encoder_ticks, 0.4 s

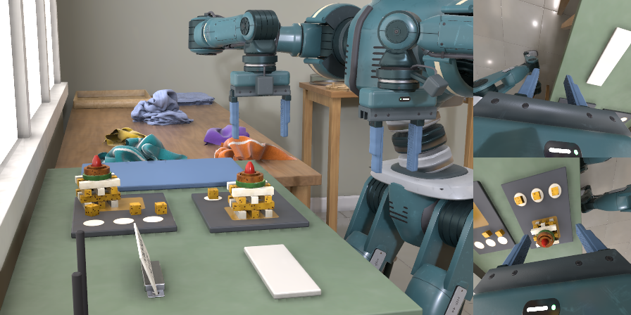R joints 93 23 -85 112 -85 94 14, 364 -28 163, 0 1 -100, -97 25 1, 90. L joints 113 83 -106 134 -83 93 -54, 309 316 157, 0 0 -100, 97 -26 0, 50. Torso joints 416. Base. Camera 999 1126 382, -44 -87 -20, -89 45 0
3102,2304,1078,3322,1076,3114,2208,90,3330,2995,843,3572,1100,3107,1431,50,416,0,0,2048

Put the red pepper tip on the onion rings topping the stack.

3099,2417,1095,3494,1099,3119,2269,90,3330,2995,843,3571,1099,3107,1430,50,416,0,0,2048
